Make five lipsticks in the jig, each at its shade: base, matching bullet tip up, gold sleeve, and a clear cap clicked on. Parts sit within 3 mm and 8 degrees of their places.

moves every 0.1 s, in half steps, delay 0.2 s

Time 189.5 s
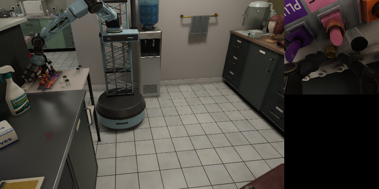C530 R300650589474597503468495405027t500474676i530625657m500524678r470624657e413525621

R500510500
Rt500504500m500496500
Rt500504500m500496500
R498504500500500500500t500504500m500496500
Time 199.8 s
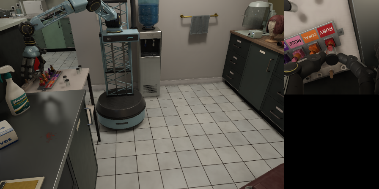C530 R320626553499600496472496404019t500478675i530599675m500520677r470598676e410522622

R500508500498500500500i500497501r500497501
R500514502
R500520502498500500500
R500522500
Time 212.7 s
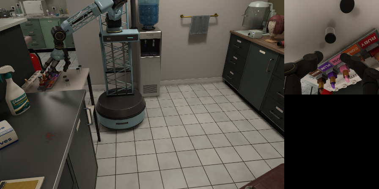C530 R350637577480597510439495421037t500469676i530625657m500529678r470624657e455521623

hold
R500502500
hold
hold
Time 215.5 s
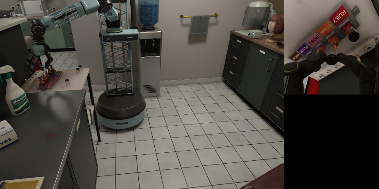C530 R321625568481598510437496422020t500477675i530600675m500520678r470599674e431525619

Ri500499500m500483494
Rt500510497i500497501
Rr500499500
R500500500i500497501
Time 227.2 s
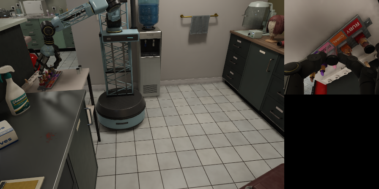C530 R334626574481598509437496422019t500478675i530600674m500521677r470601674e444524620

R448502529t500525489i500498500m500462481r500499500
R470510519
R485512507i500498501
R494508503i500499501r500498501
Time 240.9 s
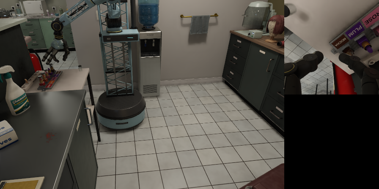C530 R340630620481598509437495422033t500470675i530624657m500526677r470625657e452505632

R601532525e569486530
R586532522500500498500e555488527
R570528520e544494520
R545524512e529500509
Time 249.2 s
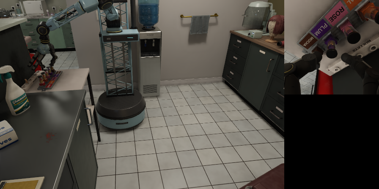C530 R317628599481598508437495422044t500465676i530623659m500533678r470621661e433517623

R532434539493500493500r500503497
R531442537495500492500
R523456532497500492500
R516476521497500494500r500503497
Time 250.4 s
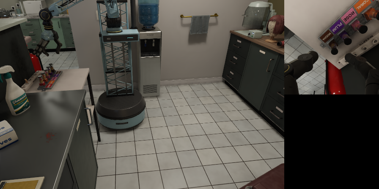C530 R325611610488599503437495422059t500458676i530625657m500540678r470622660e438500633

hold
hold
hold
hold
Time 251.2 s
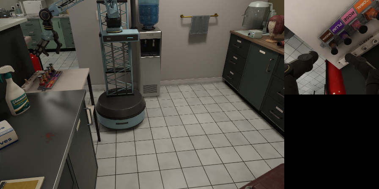C530 R325611610488599503437495422059t500458676i530625657m500540678r470622660e438500633

done
